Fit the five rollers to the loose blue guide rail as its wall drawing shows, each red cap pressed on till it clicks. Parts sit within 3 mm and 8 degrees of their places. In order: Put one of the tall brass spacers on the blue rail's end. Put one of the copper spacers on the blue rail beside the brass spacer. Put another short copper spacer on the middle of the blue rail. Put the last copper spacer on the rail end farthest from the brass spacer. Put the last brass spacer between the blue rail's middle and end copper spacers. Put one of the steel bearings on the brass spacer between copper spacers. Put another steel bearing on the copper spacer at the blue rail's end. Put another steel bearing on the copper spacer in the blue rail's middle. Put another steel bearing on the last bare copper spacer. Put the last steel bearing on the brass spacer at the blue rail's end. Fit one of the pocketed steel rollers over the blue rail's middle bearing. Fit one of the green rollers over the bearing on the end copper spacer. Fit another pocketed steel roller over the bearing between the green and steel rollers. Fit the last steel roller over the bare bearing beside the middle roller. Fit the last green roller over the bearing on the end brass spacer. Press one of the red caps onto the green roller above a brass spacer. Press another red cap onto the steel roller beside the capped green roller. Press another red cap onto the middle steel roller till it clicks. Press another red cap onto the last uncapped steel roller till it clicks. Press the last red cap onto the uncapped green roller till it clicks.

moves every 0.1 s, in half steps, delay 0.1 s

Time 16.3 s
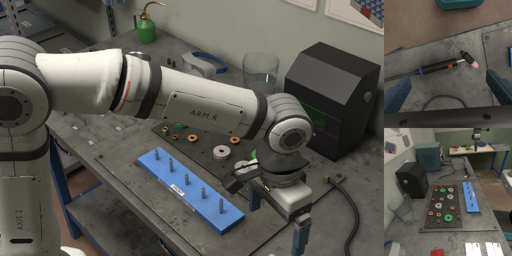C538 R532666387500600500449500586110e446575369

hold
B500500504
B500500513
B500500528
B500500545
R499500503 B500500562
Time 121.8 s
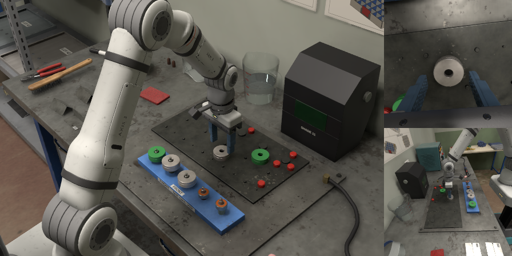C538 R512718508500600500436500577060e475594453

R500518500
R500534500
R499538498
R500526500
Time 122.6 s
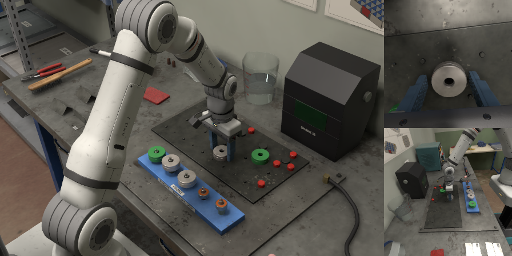C538 R512726508500600500436500577060e478598456

R498500501500500500475
hold
R500500500
hold
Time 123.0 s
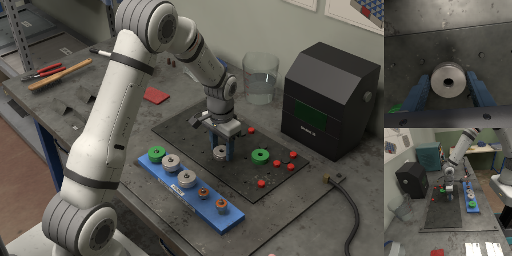C538 R512726508500600500436500577049e478598456

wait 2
R500496500
R500480500
R498460494
R490448467
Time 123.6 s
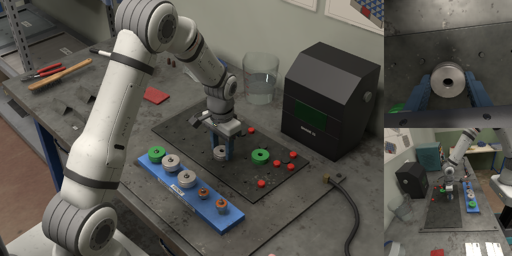C538 R512724508500600500436500577049e476596455

R482448434
R475454411
R470462402
R468468399498500501500
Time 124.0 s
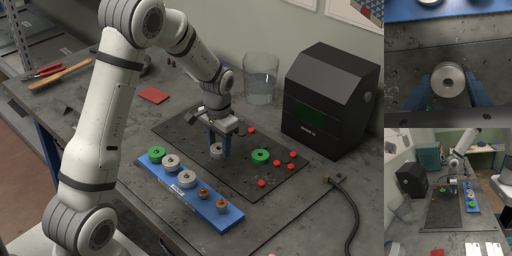C538 R508714495500600501436500577049e470586441

R470470398
R470474398
R469478400
R474486418
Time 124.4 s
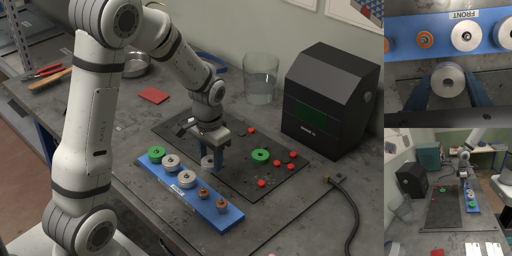C538 R502709474500600501436500577049e461579426

R482494441
R493500469
hold
hold
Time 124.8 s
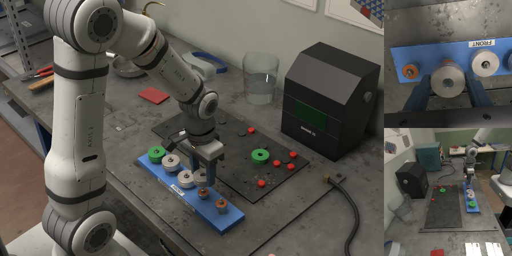C538 R499708464500600500436500577049e458577421

hold
R498516501
R498534501
R498544501
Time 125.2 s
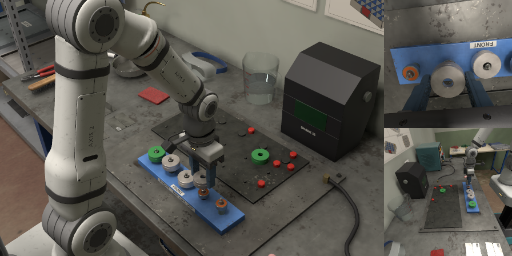C538 R499711464500600500436500577049e460578423

R500540500
R500532500
R500526500
R500520500
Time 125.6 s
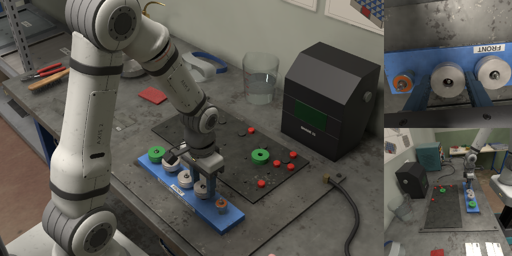C538 R499718464500600500436500577049e464580428

R499514498
R499508498
hold
hold
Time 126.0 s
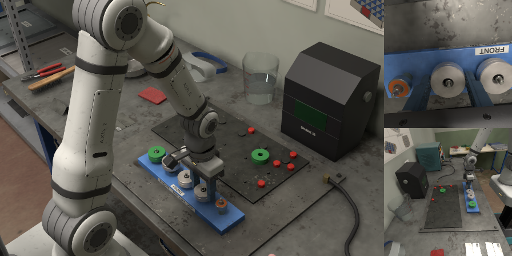C538 R499720464500600500436500577049e467581430

R500498500
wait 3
R500500500500500500510
R500500500500500500508
hold
hold
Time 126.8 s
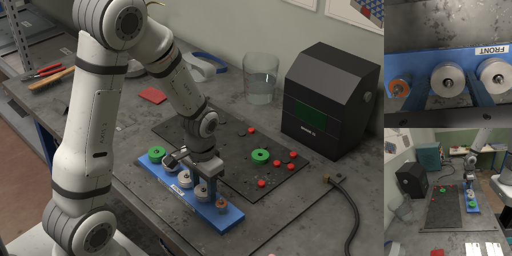C538 R499720464500600500436500577059e467581430

R500498500
R503486503
R509470507
R526460524500504500500
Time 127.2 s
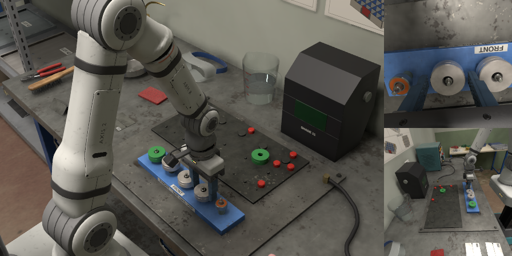C538 R500717465500600500436500577057e465580428

R546458543500508500503
R563470560500508500500
R571482570500508500500
R573496571500508500500
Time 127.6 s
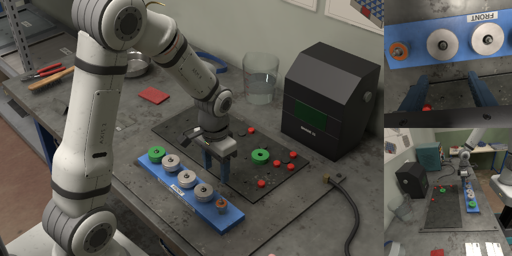C538 R511711476500600500440500580060e469582431

R574504573500508500500
R573512571500508500500
R573514571500510500500
R573520569502510499500
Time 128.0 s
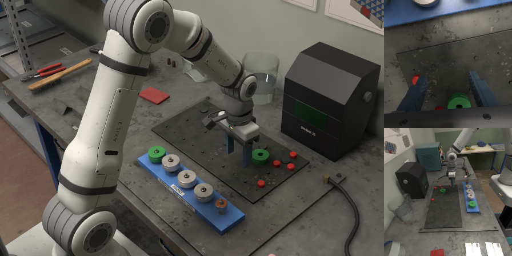C538 R526713490499600499445500583060e479590442

R570524568501508497500
R557524556501506497500
R541522540500506500500
R523514521
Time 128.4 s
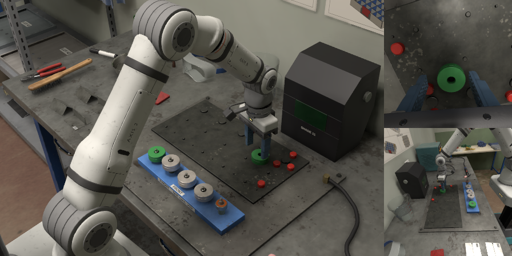C538 R538718502500600499449500586060e488599450

hold
hold
hold
hold
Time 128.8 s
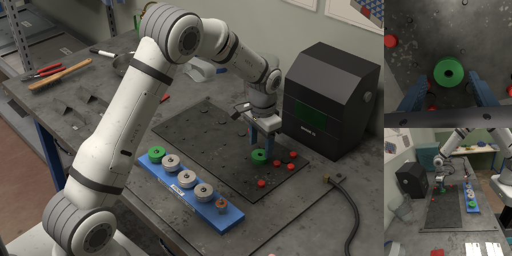C538 R539718503499600500450500587060e489601451

R501518502
R501534502
R500538500
R500528500
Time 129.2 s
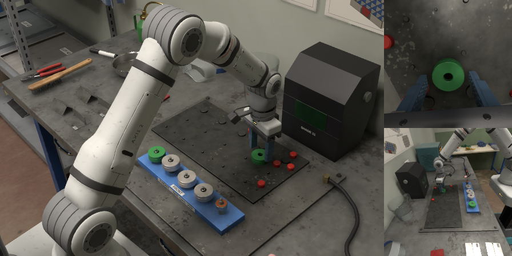C538 R539724503499600500450500586060e491603453

R499514498
R500506500
hold
R500500500502500499475
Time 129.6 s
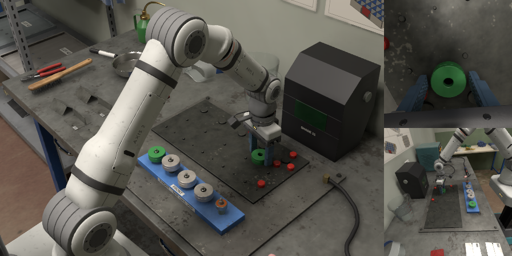C538 R539726503500600500450500586060e491604454

hold
hold
hold
hold
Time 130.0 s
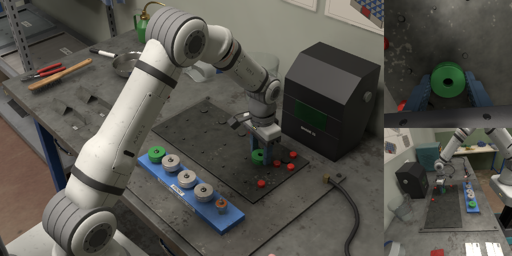C538 R539726503500600500450500586048e491604454

hold
R500496500
R500480500
R498462494500498500500
R480452465500494500500
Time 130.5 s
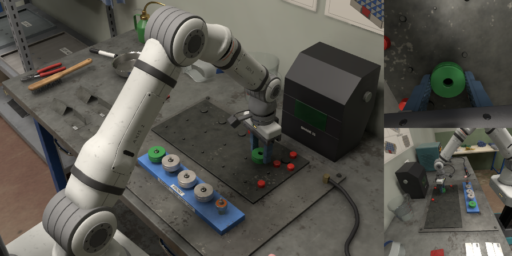C538 R539722503500600500449500586048e490602452

R461454431498492501500
R450458412500492500500
R446464407500492500500
R448472406498492501500
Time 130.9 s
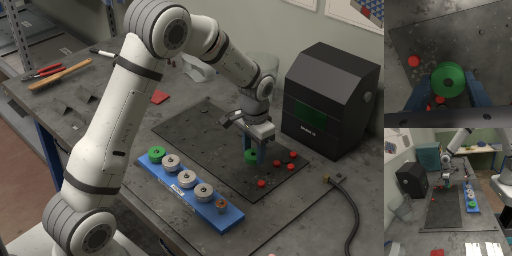C538 R530714487500600501445499583048e481590440

R447476404498492501500
R445478405498492501500
R445480405498492501500
R447482404498490501500
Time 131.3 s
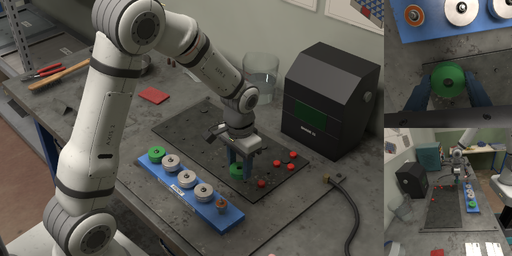C538 R521710470500600500441500580048e474584431

R449486408498492501500
R457492424500494500500
R469500445500494500500
R486502473
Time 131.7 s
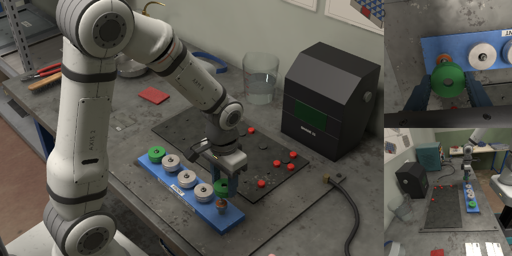C538 R511707453500600501436500577048e463578419

R496502491
hold
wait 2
R498512501
R498522501
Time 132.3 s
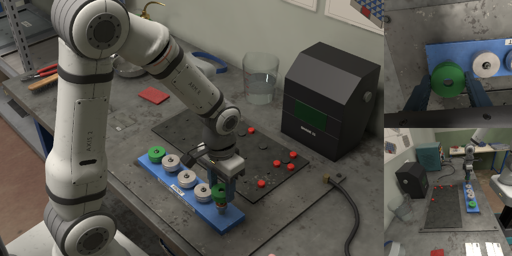C538 R510708451500600500435500576048e462577417

R500530500
R500528500
R500526500
R500522500
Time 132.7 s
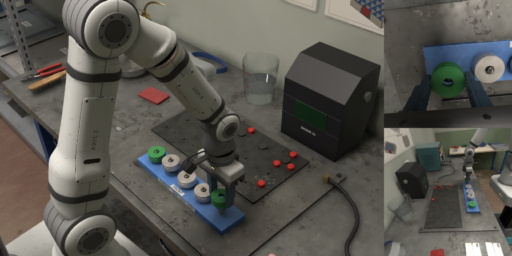C538 R510713451500600500435500576048e465578420

R500520500
R500516500
R500510500
hold
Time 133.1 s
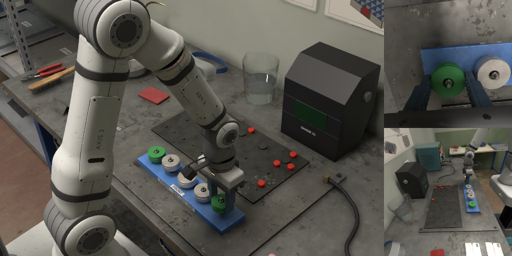C538 R510717451500600500435500576048e469580422

hold
R500500500
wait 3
R500500500500500500510
R500500500500500500509
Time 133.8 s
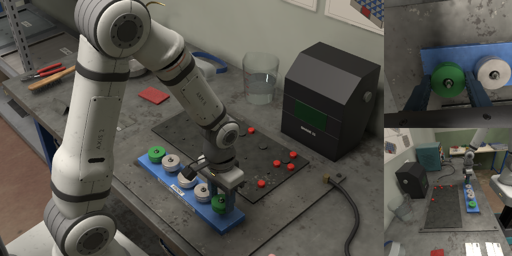C538 R510717451500600500435500576048e469580422

hold
hold
R503492501
R506476504
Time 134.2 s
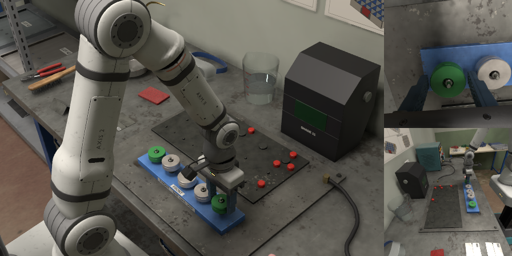C538 R510717451500600500435500576057e469580422

R516462515
R540458538
R563470560498500501473
R576494572
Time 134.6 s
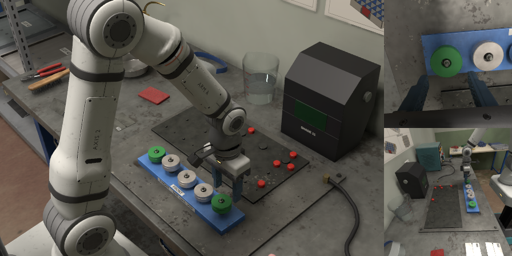C538 R517709458500600500435500576057e469580423

R579516575
R579532573
R571538565502500499500
R552538549
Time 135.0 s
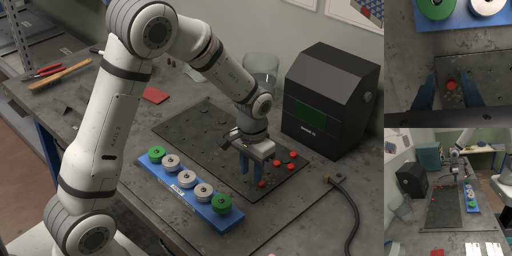C538 R533715473499600499435500576030e482588434

R533528530
R516514513
R506504504
hold
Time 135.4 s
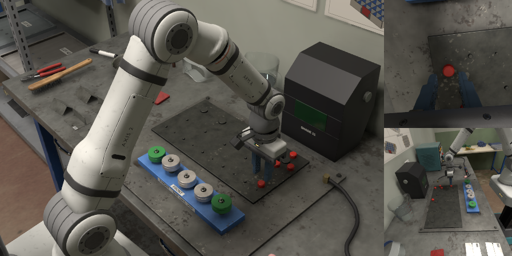C538 R537718477500600500435500576030e487592438

hold
R498520501
R500540500
R500544500
R500532500
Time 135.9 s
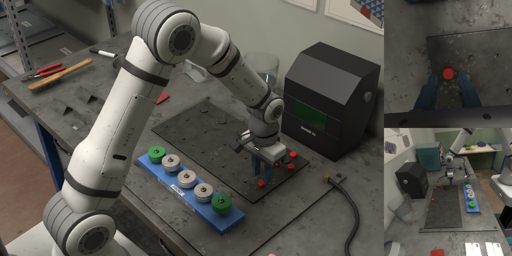C538 R537723477500600500435500576030e490595440

R497516499
R500508500
hold
hold
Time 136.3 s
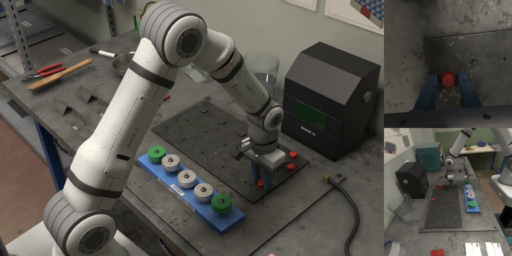C538 R537727477500600500435500576030e491596441

hold
R499498498500500500470
hold
hold
R498500501
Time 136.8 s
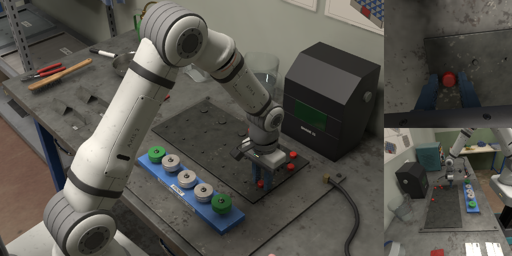C538 R537727477500600500435500576020e491596441

hold
hold
R500488500
R500468500
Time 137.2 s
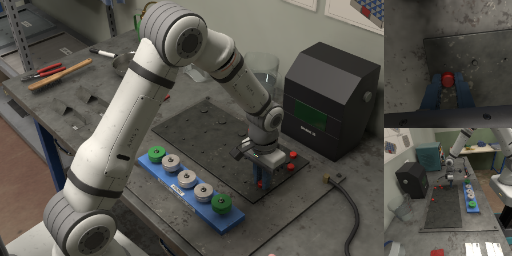C538 R537727477500600500435500576019e490596441

R486450486
R460444462
R434446439
R422452429
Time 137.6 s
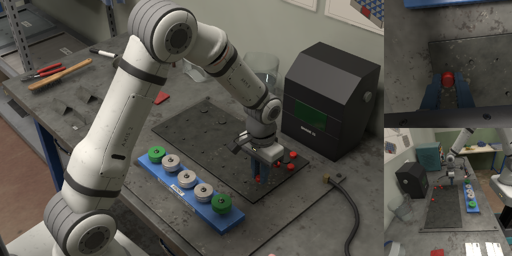C538 R532717472500600500435500576019e481587433

R421458425
R421464425
R428472433
R442484447
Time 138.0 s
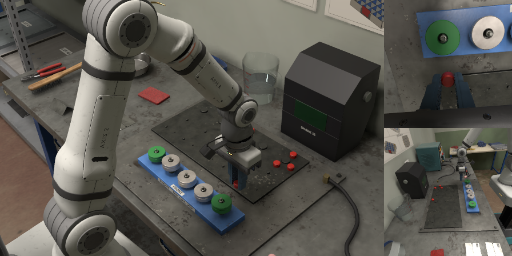C538 R516709457500600501435500576019e466579420

R464496467
R484500485
hold
hold
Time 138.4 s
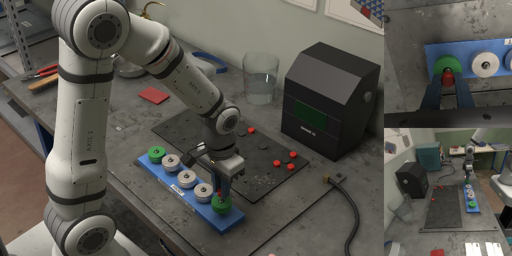C538 R510708451500600500435500576019e462577417

hold
R500508500
R500518500
R500522500
R502518499
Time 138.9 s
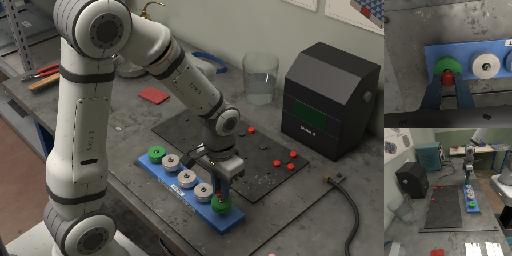C538 R510710451500600500435500576019e464578419

R500514500
R500514500
R500514500
R500512500
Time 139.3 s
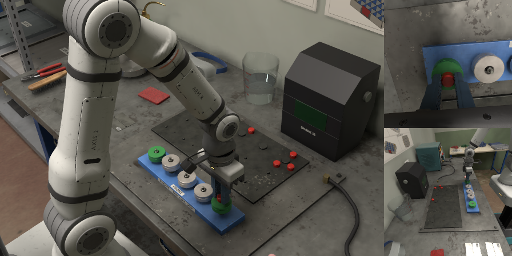C538 R510713452500600500435500576019e466578420

R502512499
hold
R502504499
R502496499
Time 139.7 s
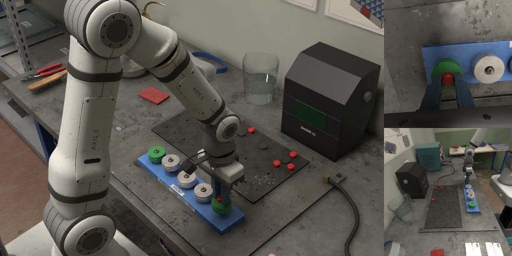C538 R510713452500600500435500576019e466579420

hold
hold
R500500500500500500500
hold
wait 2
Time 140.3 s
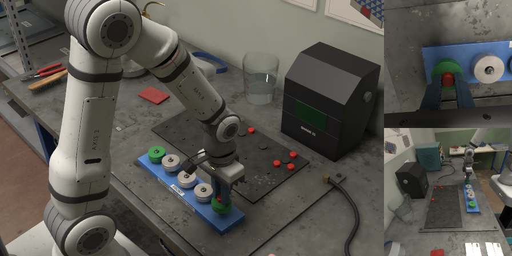C538 R510713452499600500435499576019e466579420

R500500500500500500511
hold
hold
hold
R500498500
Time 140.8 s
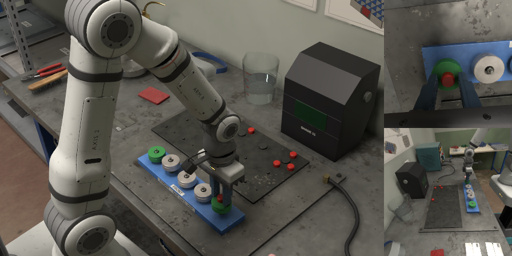C538 R510713452499600500435499576030e466579420

R512494508499502498500
R527488522499504498500
R550492541500506500500
R568498556500510500500
